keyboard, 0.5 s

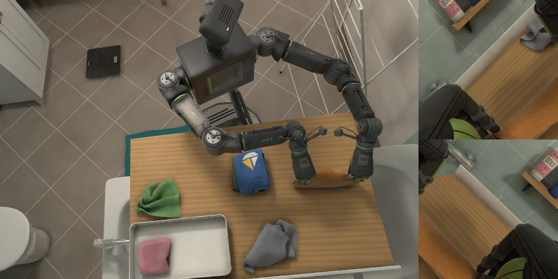R 243 1287 345, 5 99 -15, 28 -16 -95, 0, tips 16 36 125, 21 52 126, 2 48 125, -13 47 121, -28 49 109. L 413 1290 347, -3 99 -14, 17 15 97, 1, tips 15 -35 125, 21 -51 126, 2 -50 126, -12 -47 122, -28 -49 109. Base. Camera 2248, -10 92 38, 99 11 0

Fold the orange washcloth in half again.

R> f2 L> f2 x1 thumb 0 -1 0
